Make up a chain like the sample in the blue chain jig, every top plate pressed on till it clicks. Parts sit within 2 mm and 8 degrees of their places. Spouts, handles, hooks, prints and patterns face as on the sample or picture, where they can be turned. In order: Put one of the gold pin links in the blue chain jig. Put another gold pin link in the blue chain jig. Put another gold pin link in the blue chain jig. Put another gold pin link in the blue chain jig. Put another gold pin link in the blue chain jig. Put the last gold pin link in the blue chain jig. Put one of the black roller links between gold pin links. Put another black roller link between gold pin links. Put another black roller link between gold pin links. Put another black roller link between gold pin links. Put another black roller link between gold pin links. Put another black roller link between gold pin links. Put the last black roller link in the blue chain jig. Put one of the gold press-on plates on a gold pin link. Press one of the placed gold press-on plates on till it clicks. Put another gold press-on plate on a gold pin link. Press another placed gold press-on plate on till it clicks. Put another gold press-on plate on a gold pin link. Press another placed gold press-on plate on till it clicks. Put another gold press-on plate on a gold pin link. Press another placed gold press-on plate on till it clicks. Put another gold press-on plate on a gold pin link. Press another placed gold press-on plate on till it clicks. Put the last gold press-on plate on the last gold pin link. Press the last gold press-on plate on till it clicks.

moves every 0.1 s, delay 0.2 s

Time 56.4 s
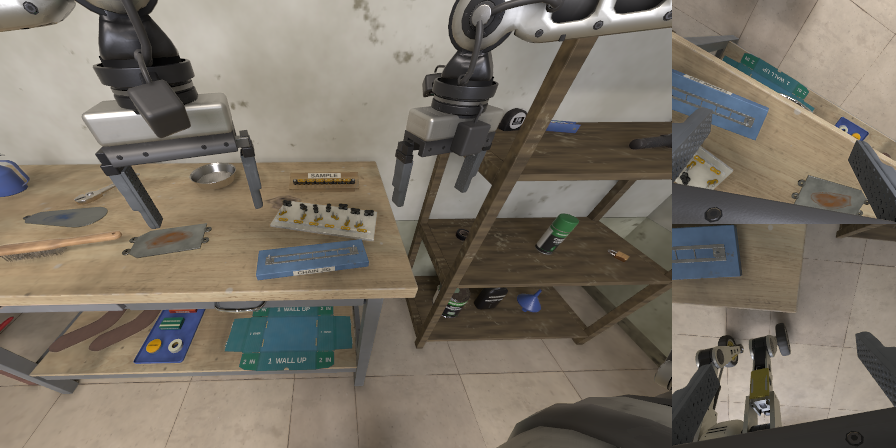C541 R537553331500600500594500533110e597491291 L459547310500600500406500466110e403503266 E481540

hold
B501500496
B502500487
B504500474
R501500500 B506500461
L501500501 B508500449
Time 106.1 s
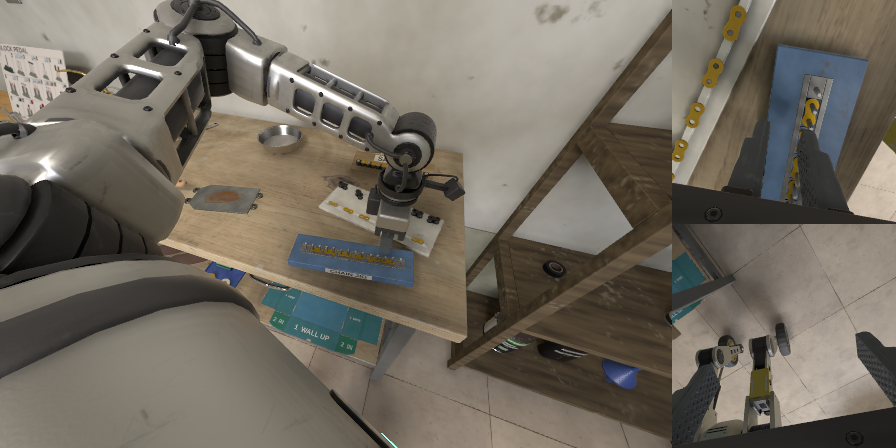C548 R606551252500600500578500438110e604488180 L523594325500600500472500404023e456518341 E539548

L484500546500508501500
L485499546500509500500
L485500546500509500500
L484502546501508500500
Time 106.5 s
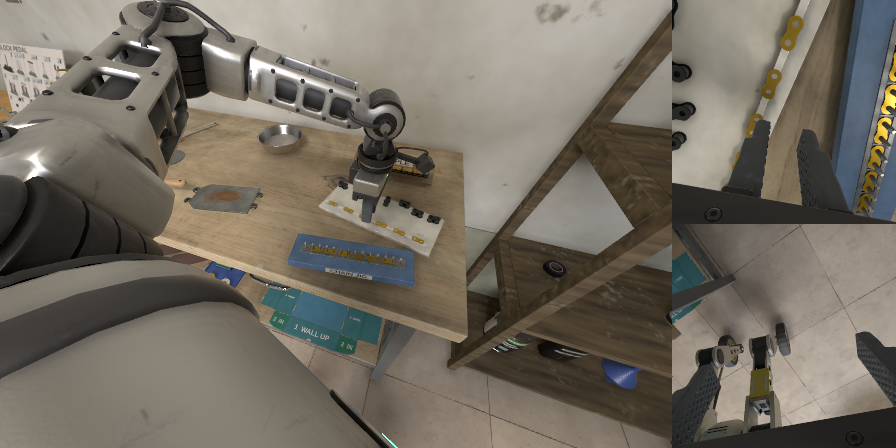C548 R606551252500600500578500438110e604488180 L516594345500600500460500408023e447519340 E539548

L484504546501508500500
L485507544500509500500
L487511541500509500500
L490513533501508500500
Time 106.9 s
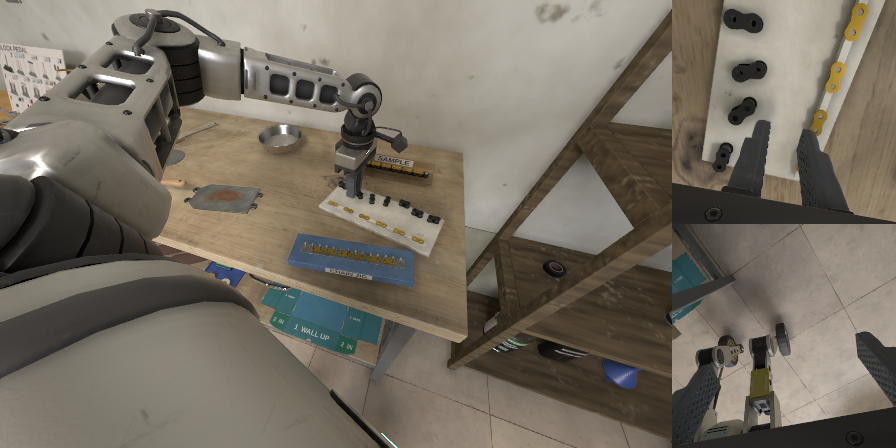C548 R606550252500600500578500438110e604488180 L509594365500600500449500414023e444522340 E539548

L493510522501507500500
L496505512501506500500
hold
hold
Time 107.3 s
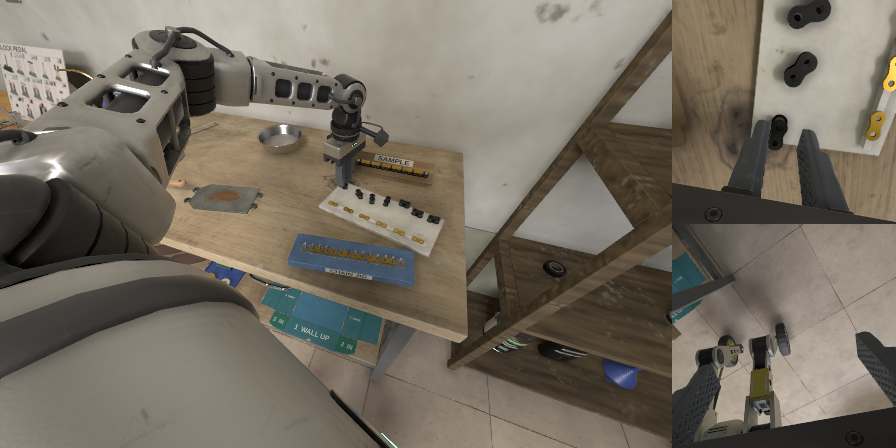C548 R606551252500600500578500438110e604488180 L504599380500600500439500421023e447525341 E539548

hold
L500505500500499500500
L500510500
L500510500
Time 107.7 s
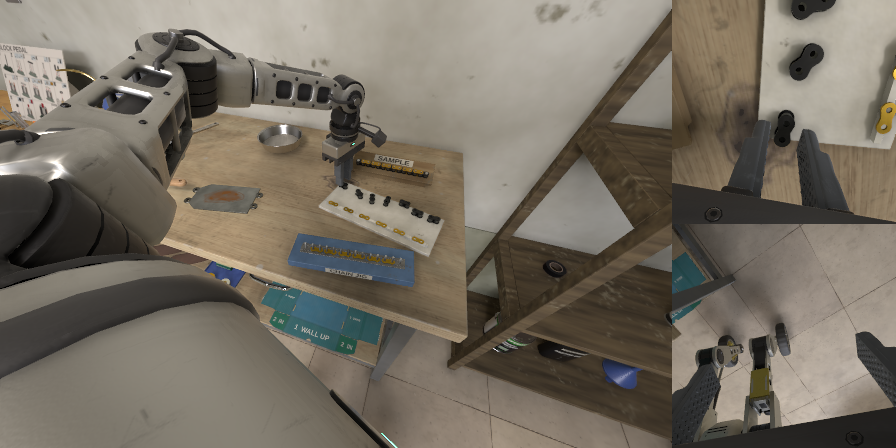C548 R606551252500600500578500438110e604488180 L504599381500600501437501422023e447526341 E539548

L500507500
hold
L500501500
L500500500500499500477
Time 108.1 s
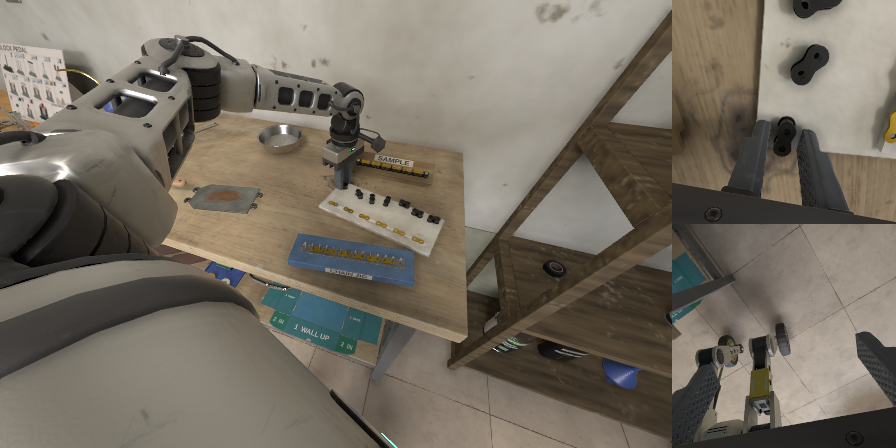C548 R606551252500600500578500438110e604488180 L504603381500600500437500422023e447527341 E539548

hold
hold
hold
L500500500
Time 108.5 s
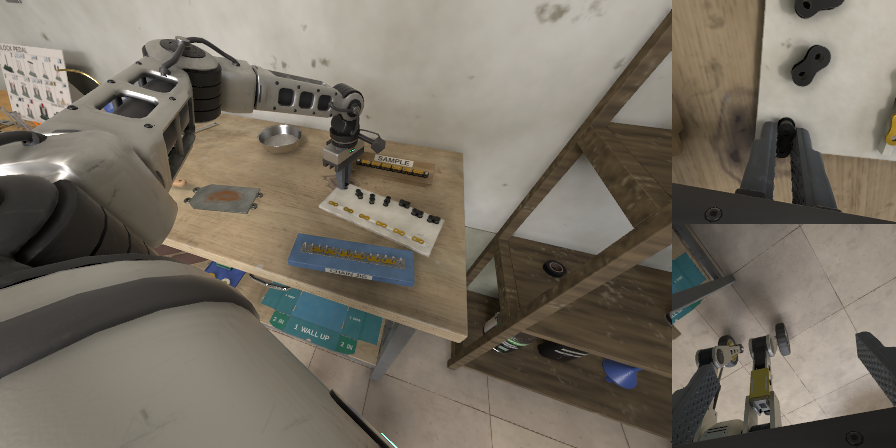C548 R606551252500600500578500438110e604488180 L504603381500600500438501421012e448527341 E539548

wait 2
L500492500e500494500
L500483499e497489499
L498479494500497500500
L495480487500494500500
L492484475500492500500
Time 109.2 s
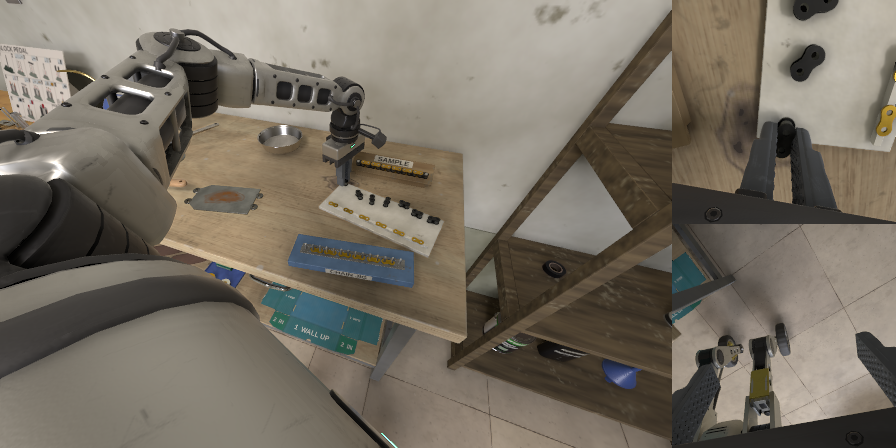C548 R606551252500600500578500438110e604488180 L504599380500600500439501421012e447526341 E539548

L488488464499491500500
L485493457499490501500
L484497454500490500500
L484500452500490500500
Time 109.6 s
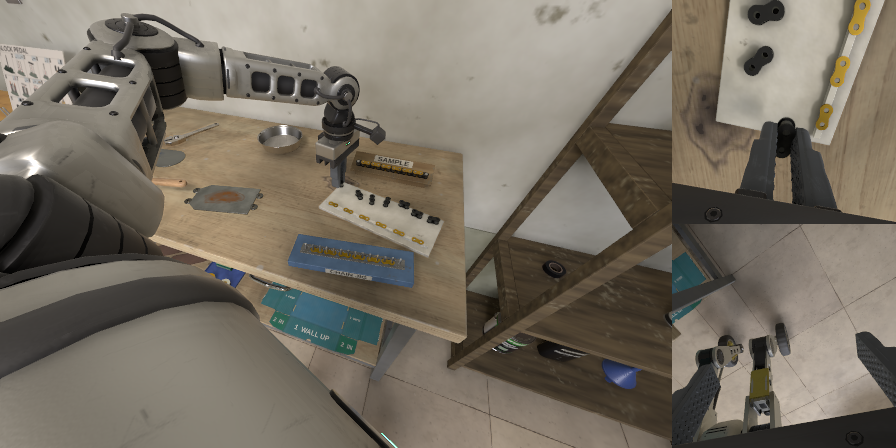C548 R606551252500600500578500438110e604488180 L500593368500600500449500414012e437522338 E539548

L484500452499490500500
L484501452499491500500e478502489
L484501453499491500500e478502488
L485503455499490500500e481504489
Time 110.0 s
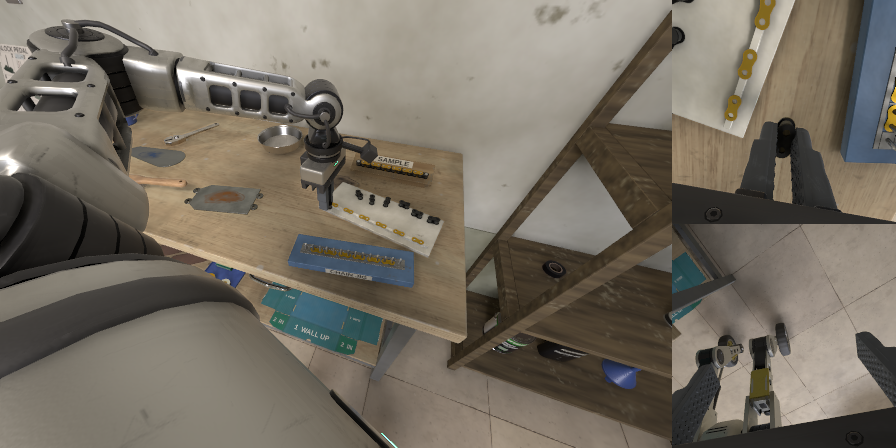C548 R606551252500600500578500438110e604488180 L494593349500600501461501408012e425523334 E539548

L486504460499490501500
L490504471499491501500
L494504482500493500500
L497504492500496500500
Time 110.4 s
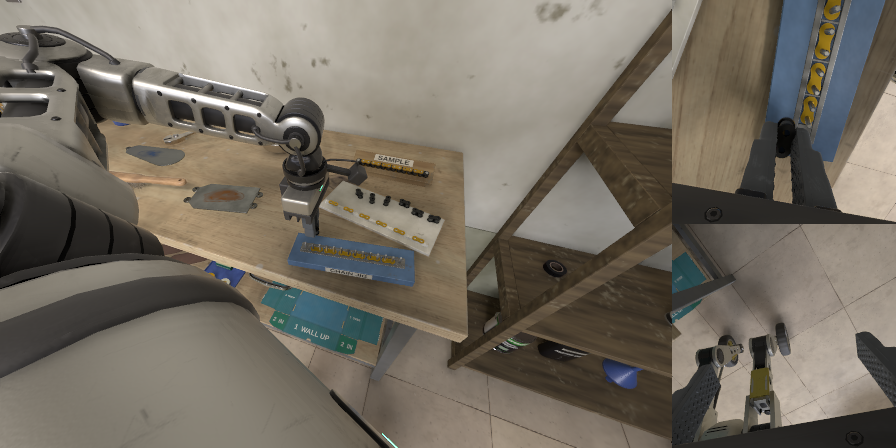C548 R606550252500600500578500438110e604488180 L487593328500600500477500403012e416524329 E539548

L499504498
L500503500
hold
hold
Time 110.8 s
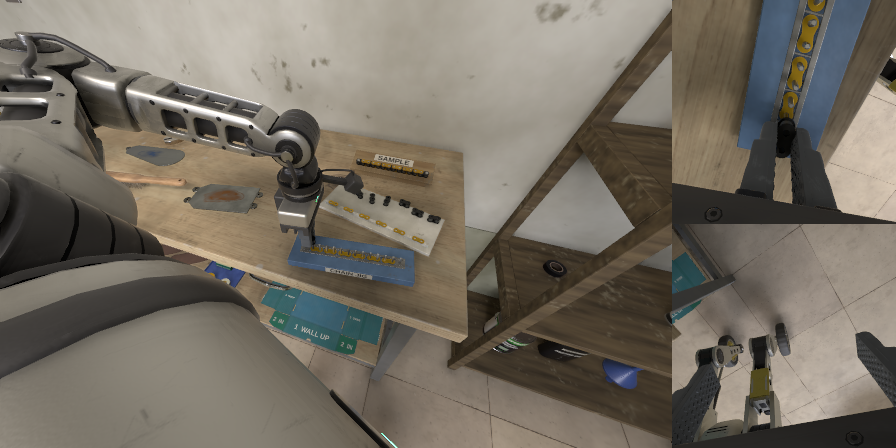C548 R606550252500600500578500438110e604488180 L485595325500600500482500402012e415525328 E539548

L501501500
L501502500500501500500
L500502501
L500502501
L500503500
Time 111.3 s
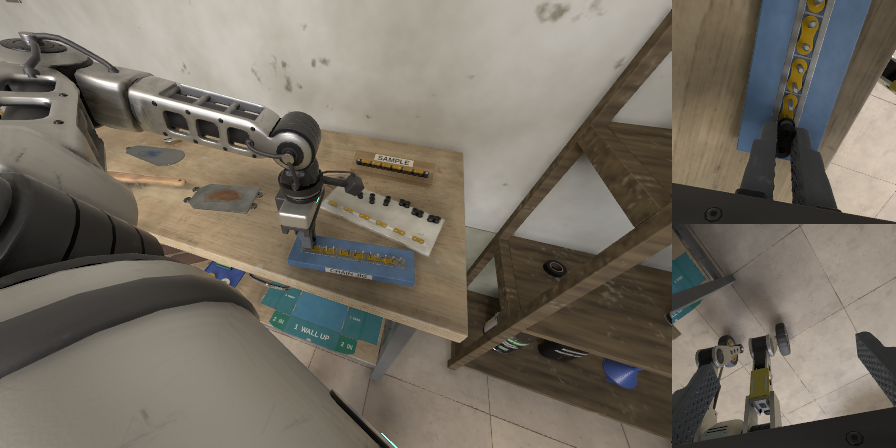C548 R606550252500600500578500438110e604488180 L486595325500600500481500402012e415525328 E539548

L500504500
hold
hold
hold
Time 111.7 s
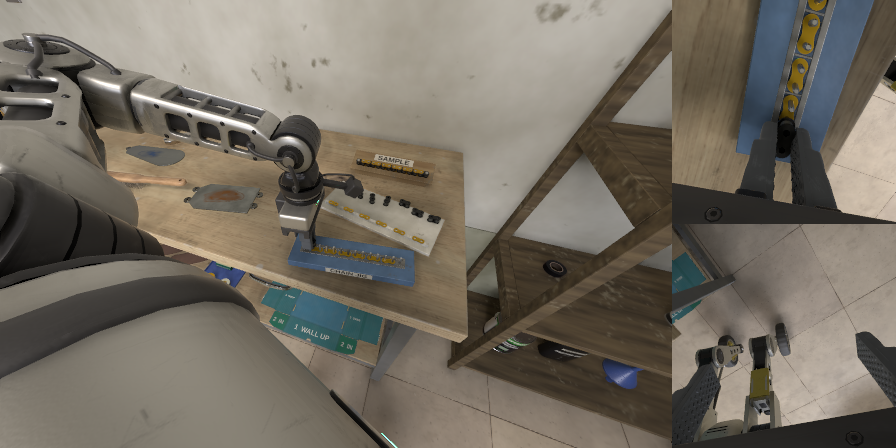C548 R606550252500600500578500438110e604488180 L485597325500600500481500402012e415525328 E539548

L500504500
L500507500
L500507500
L501505500
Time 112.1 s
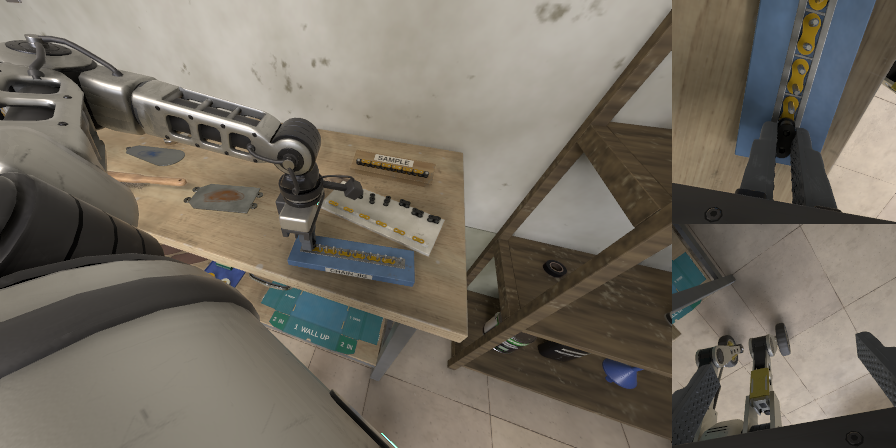C548 R606550252500600500578500438110e604488180 L485597325500600500481500402012e415525328 E539548

L501503500
hold
hold
L500500500500500500510
L500500500500500500508
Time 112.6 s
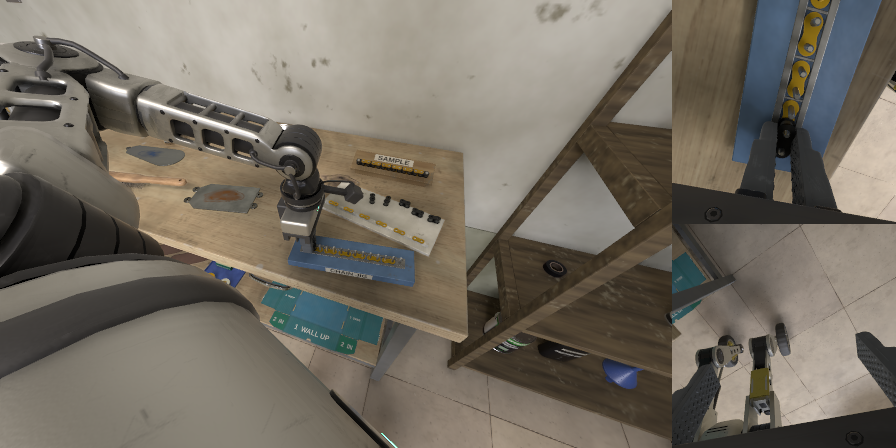C548 R606550252500600500578500438110e604488180 L485600325500600500481500402012e416526329 E539548

hold
L500494500500504500500
L500486501500509500500
L503486504500512500500
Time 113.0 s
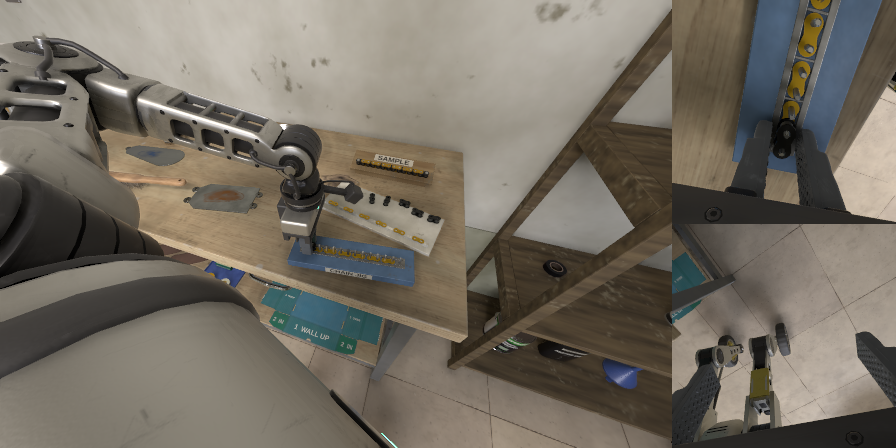C548 R606550252500600500578500438110e604488180 L485599325500600500480500402020e416526329 E539548

L506490509500513500500
L512494519500515500503
L518496528500517500500
L522498534500518500500e525490513
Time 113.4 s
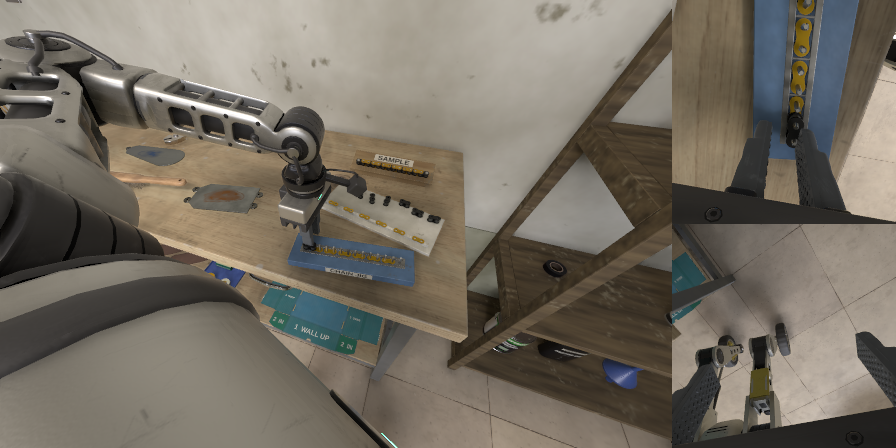C548 R606550252500600500578500438110e604488180 L487594328500600500462500407022e416524329 E539548

L525499538500517500500
L525500540500517500500
L525501539500518499500
L525502539500518499500
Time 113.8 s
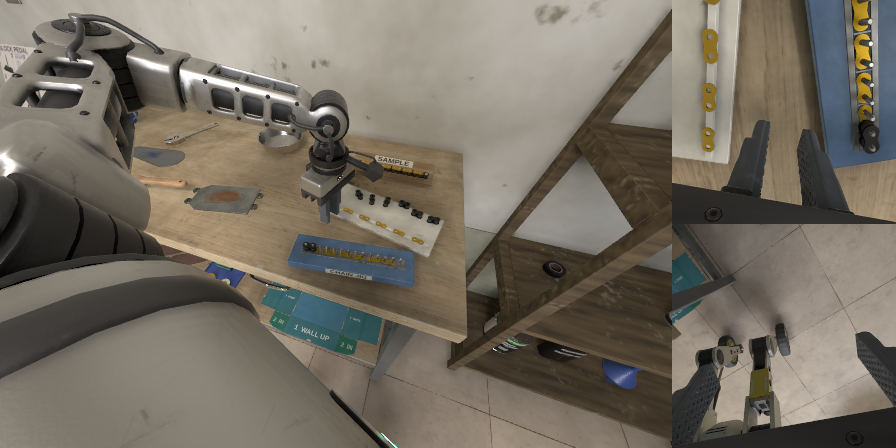C548 R606551252500600500578500438110e604488180 L496594341500600500442500419023e426522334 E539548

L525504540500518500500
L524509538501517500500
L522513534501517500500
L516512526501517500500e526506504
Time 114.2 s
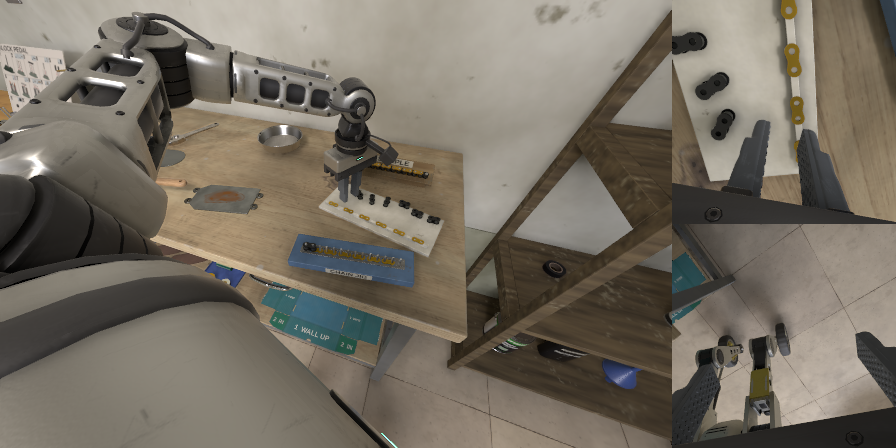C548 R606551252500600500578500438110e604488180 L508595361500600499420500440023e440522339 E539548

L510508516500515500500e518502502
L504504508500509500500
hold
hold
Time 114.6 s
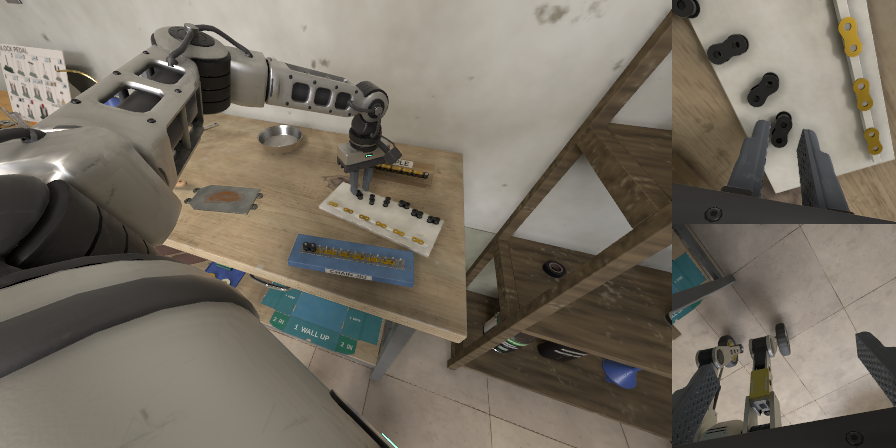C548 R606551252500600500578500438110e604488180 L515600371500600499408499460023e452524341 E539548

hold
L500505500
L500510500
L500510500
L500507500
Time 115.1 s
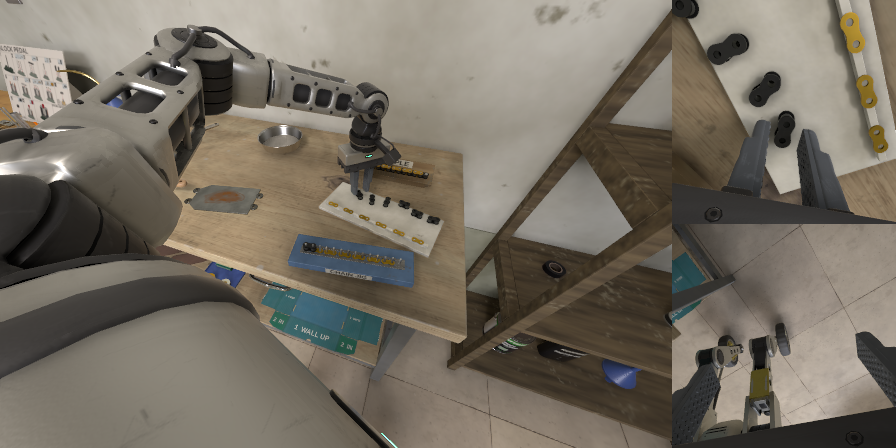C548 R606551252500600500578500438110e604488180 L515601371500600500408500461023e453525341 E539548

hold
hold
L500500501501500500476
hold
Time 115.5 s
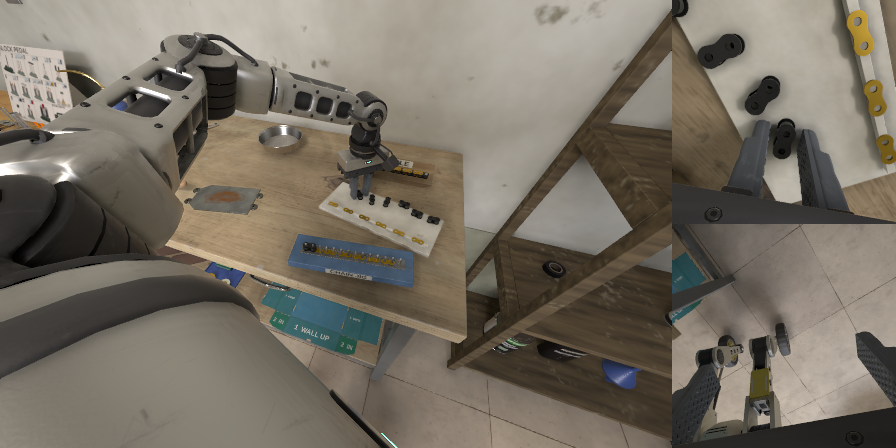C548 R606551252500600500578500438110e604488180 L515604371500600500408500461023e453526341 E539548

hold
hold
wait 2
L500491500500495500500
L499482499500490500500
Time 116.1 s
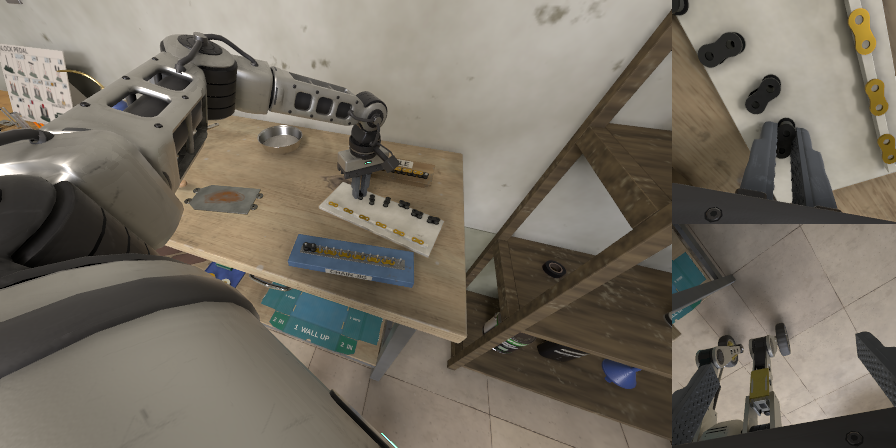C548 R606551252500600500578500438110e604488180 L515604371500600501408500461012e453526341 E539548

L498479494500487500500
L495481489499486500500
L490484479499485500500
L485488469500483500500
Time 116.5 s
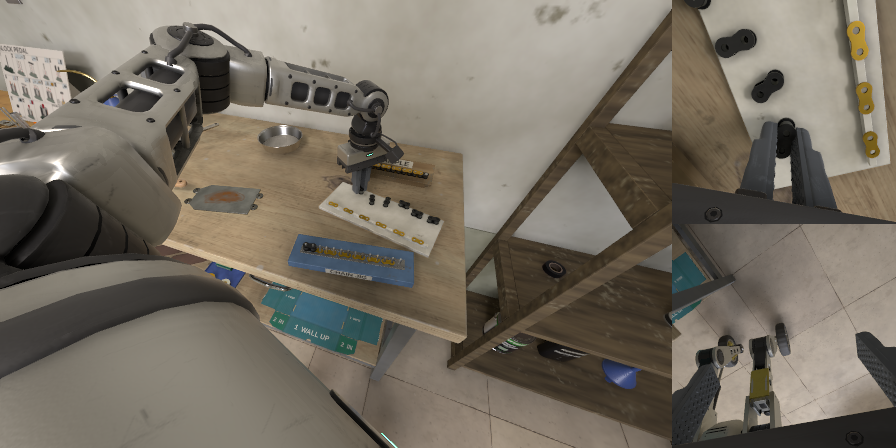C548 R606551252500600500578500438110e604488180 L514598370500600501414500449012e451524341 E539548

L482494463500483500500
L481498460500483500500
L481500460499482500500e476498493
L481500460499482500500e476497492
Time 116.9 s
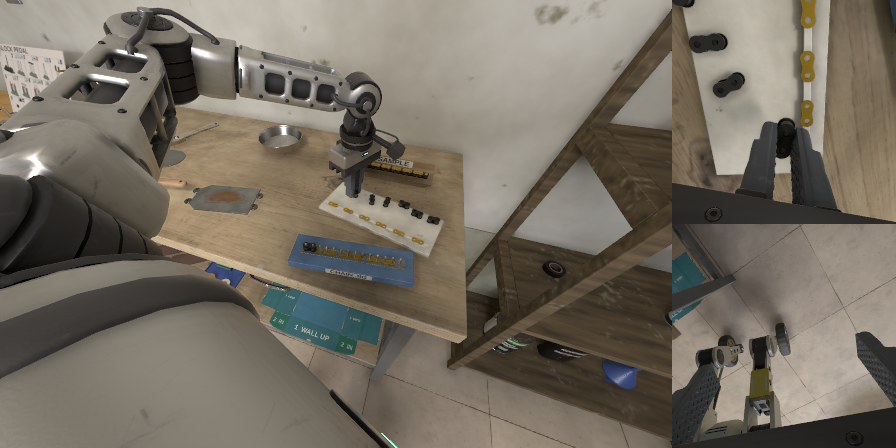C548 R606551252500600500578500438110e604488180 L509593358500600501429501430012e441521339 E539548

L481500459499483500500
L481501459500483500500
L483503462500482501500
L485504466499482501500
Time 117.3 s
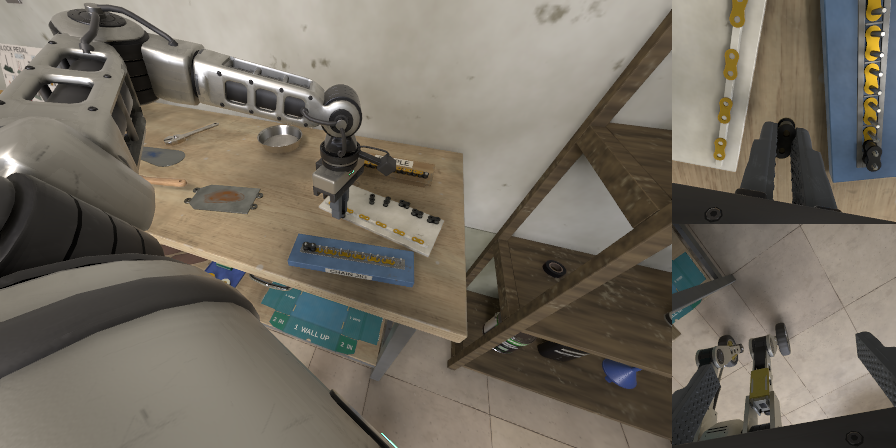C548 R606551252500600500578500438110e604488180 L500592340500600500450501413012e430520336 E539548

L489504475499484500500
L493504485500487500500
L496504493500492500500
L499504498
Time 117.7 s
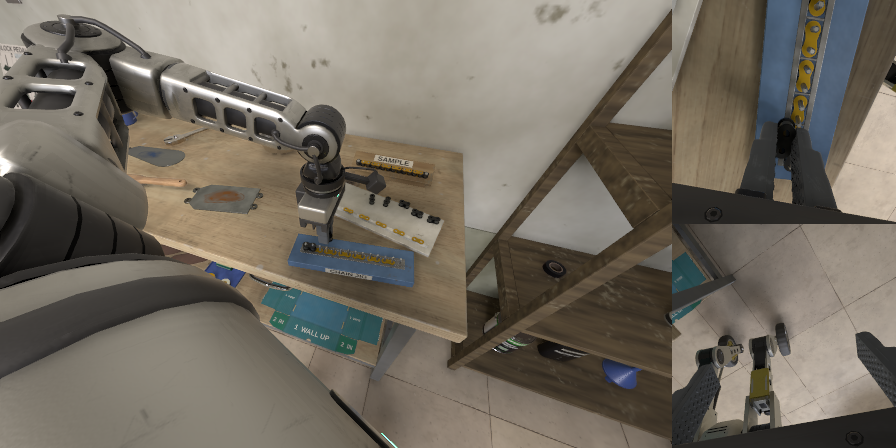C548 R606551252500600500578500438110e604488180 L494594325500600500474500403012e424522333 E539548

L500503500
hold
hold
hold
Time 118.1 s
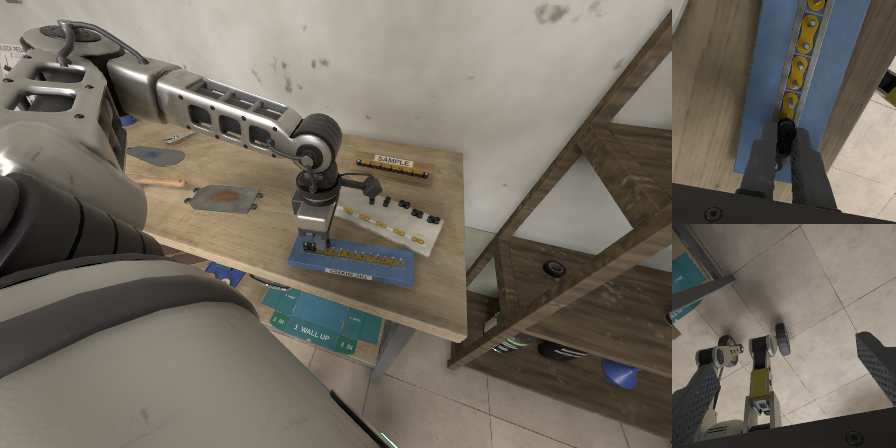C548 R606551252500600500578500438110e604488180 L493595324500600500481500402012e423523333 E539548

L500501500
L500502500
L500502500
L501502500
L501503500
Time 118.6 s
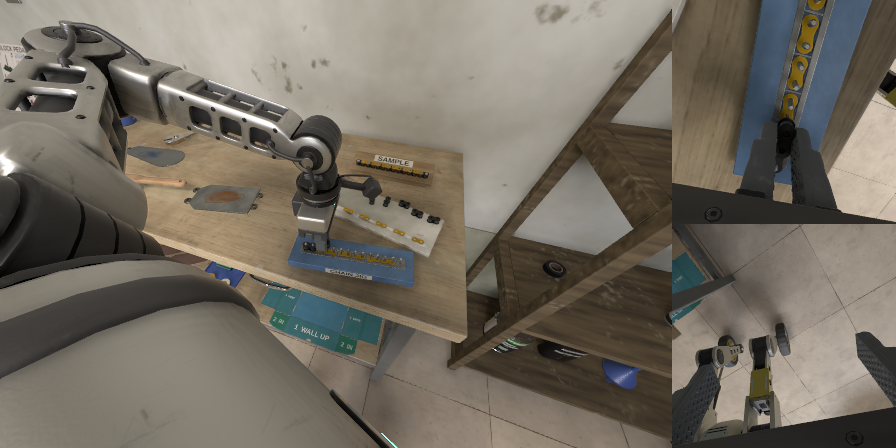C548 R606551252500600500578500438110e604488180 L493596324500600500481500402012e423523333 E539548

L500504500
hold
hold
hold
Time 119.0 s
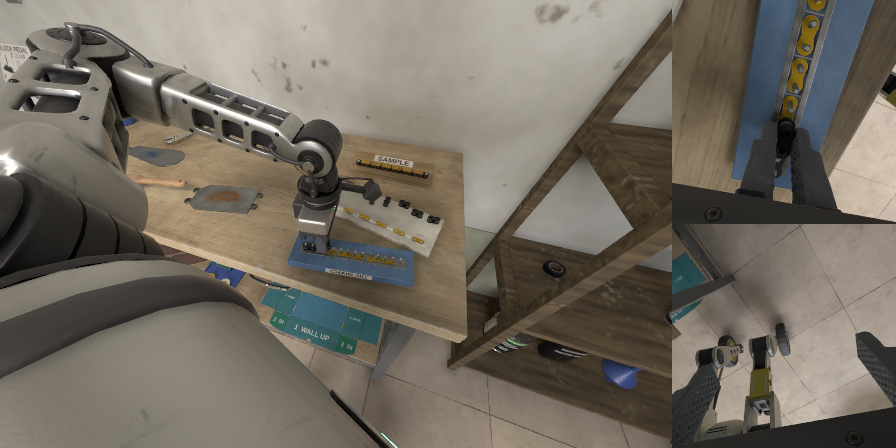C548 R606551252500600500578500438110e604488180 L493597324500600500481500402012e424523333 E539548

L500504501
L500507500
L500507500
L500505500
L500503500
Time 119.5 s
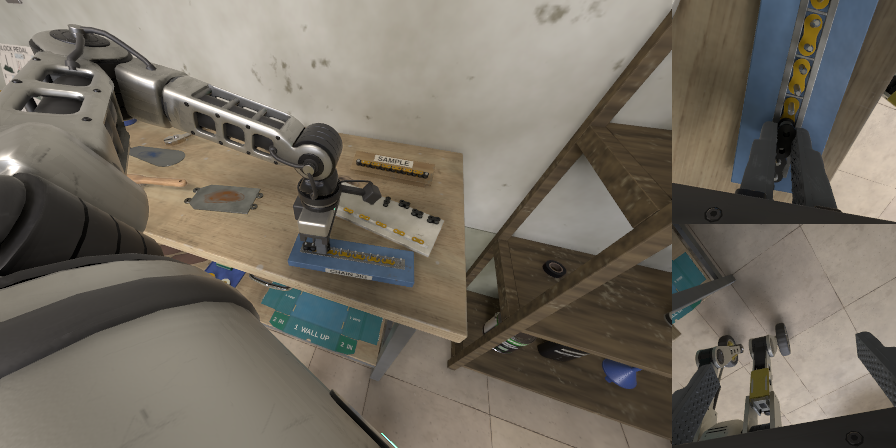C548 R606551252500600500578500438110e604488180 L493599324500600500481500402012e424524333 E539548

hold
hold
L500500500500500500510
L500500500500500500508
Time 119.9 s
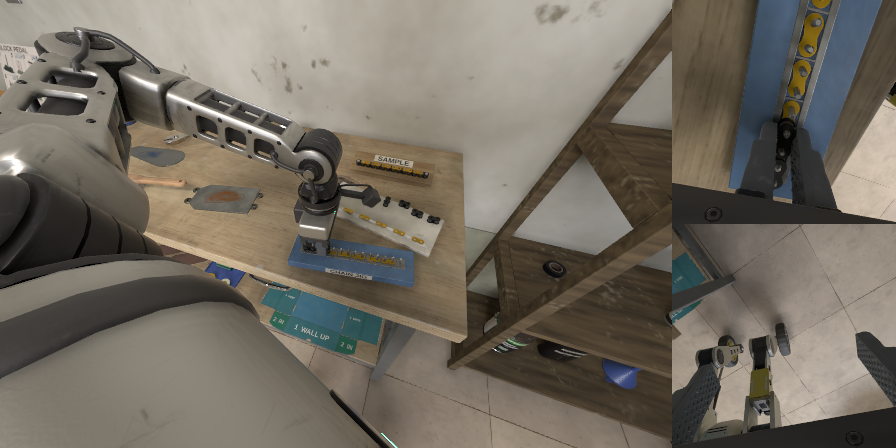C548 R606551252500600500578500438110e604488180 L493600324500600500481500402012e424524334 E539548

hold
hold
L500499500
L500492500500504500500
L500485501500510500500e498492498
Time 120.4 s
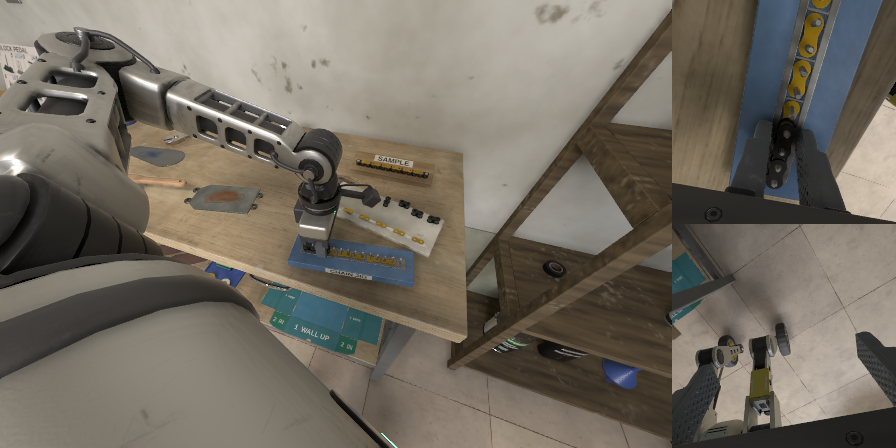C548 R606551252500600500578500438110e604488180 L493600324500600500481500402020e424524334 E539548

L502486503500513500503
L505491506500515500500
L509495512500517500500
L512497518500518500500
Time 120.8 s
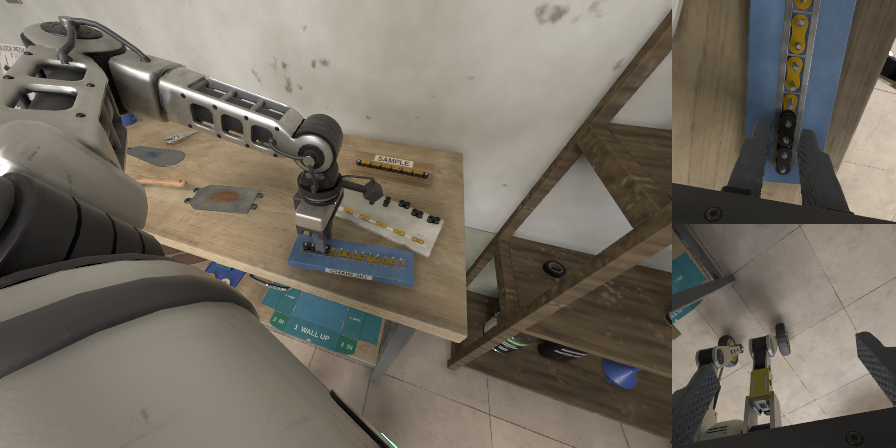C548 R606551252500600500578500438110e604488180 L493595325500600500466500406023e424522333 E539548

L515498521500518500500
L516499523500519500500
L517500523500519500500
L517500523500519500500
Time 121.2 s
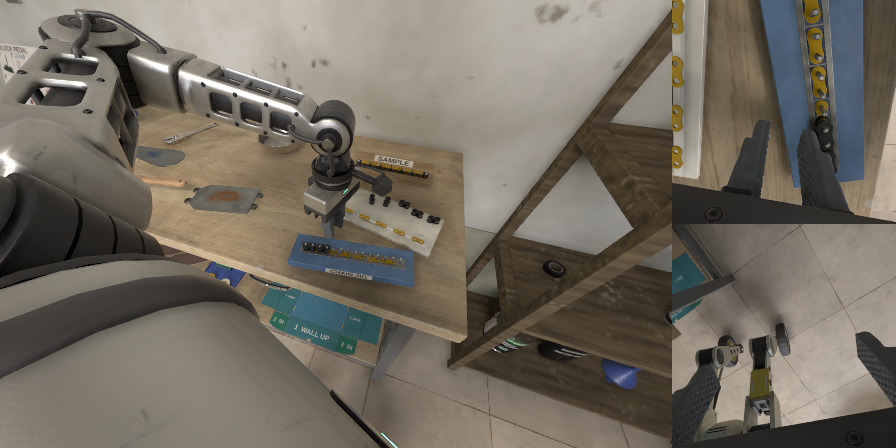C548 R606551252500600500578500438110e604488180 L499594333500600500442500419023e428521335 E539548

L516500523500519500500
L516500524500519500500e518496505
L516500523500519500500
L517500523500519500500
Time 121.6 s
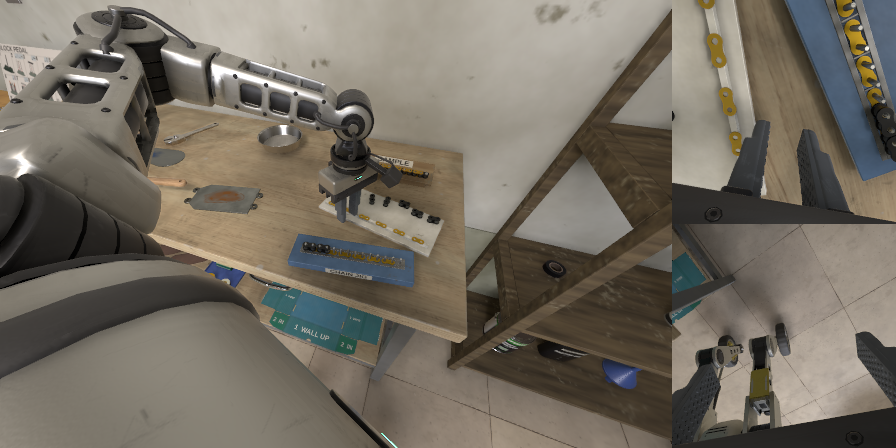C548 R606551252500600500578500438110e604488180 L506594343500600500421500439023e436520338 E539548

L517500523500519500500
L516500524501519499500
L516503523501519499500
L516505523500519500500
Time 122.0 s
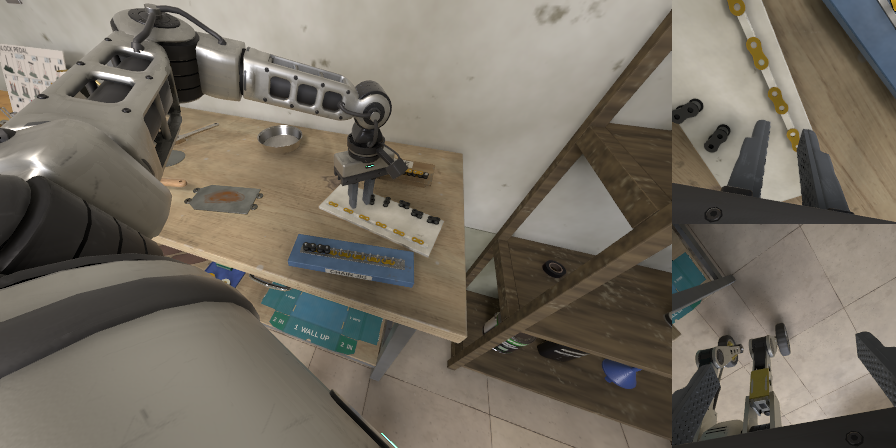C548 R606551252500600500578500438110e604488180 L514594353500600500407500464023e444520340 E539548

L516509522500519500500
L514513519500519500500
L510511514501518500500
L506507509501515500500
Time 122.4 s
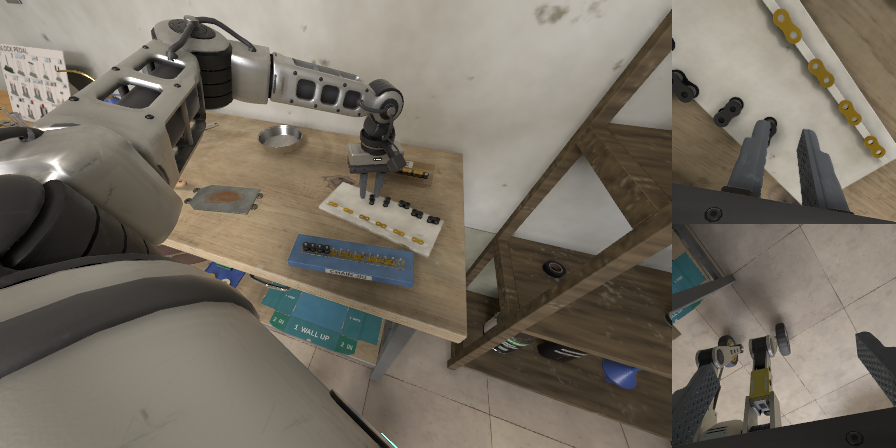C548 R606551252500600500578500438110e604488180 L521597363500600499400500493023e453523341 E539548

L502503504500508500500
L500501501500503500500
hold
hold
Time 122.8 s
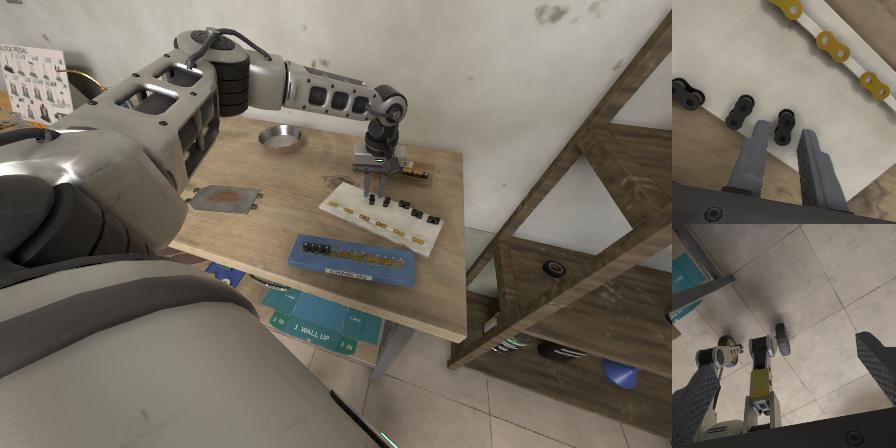C548 R606551252500600500578500438110e604488180 L523600367500600500401500510023e458525341 E539548

L500506500500499500500
L500511500
L500510499500499500500
L500506500
